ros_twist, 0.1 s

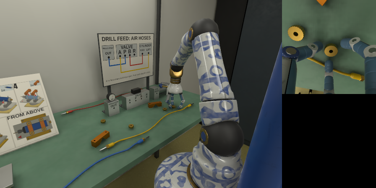R 448 -280 868, 1 0 -100, -18 -98 -1, 41, tips 0 -21 147, 28 16 147, -28 16 147. Base. Camera -73 411 1277, 72 -59 -36, -64 -77 -1

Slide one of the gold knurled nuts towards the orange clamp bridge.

twist: {linear: {x: 0.001, y: -0.001, z: -0.003}, angular: {x: 0.00, y: 0.00, z: 0.00}}
gripper: {position: 0.041}
thumb: {thumb_x: 0.000, thumb_y: 0.000, thumb_z: 0.000}
index: {index_x: 0.000, index_y: 0.000, index_z: 0.000}
middle: {middle_x: 0.000, middle_y: 0.000, middle_z: 0.000}
cmd_vel: {linear: {x: 0.000, y: 0.000}, angular: {z: 0.00}}
